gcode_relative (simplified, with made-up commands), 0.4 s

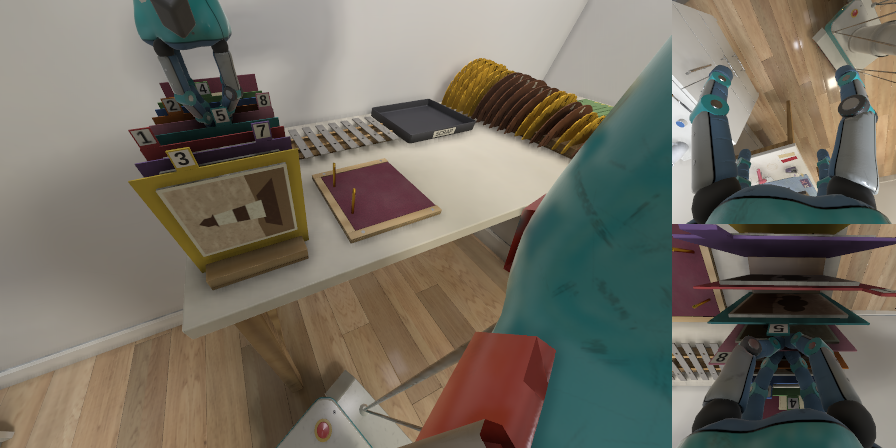R 454 -164 134, 2 -1 -100, 92 40 2, 3, tips 0 -7 122, 9 0 124, 0 9 123, -9 0 124. L 344 467 347, 0 1 -100, 0 -100 -1, 126, tips 0 73 123, 73 0 123, 0 -73 123, -73 0 123. Base. Head -45 46. Camera 133 -57 248, 49 -49 -72, -71 -71 0

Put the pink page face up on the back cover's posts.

T1 G91 G1 X-0.2 Y-0.2 Z12.5 A-0.2 B-0.2 C-0.4 S0.0
T1 M100 (thumb) 0.0 16.4 -16.6
T1 M100 (index) -21.4 0.0 -30.5
T1 M100 (middle) 0.0 -20.9 -28.1
T1 M100 (ring) 21.4 0.0 -28.1
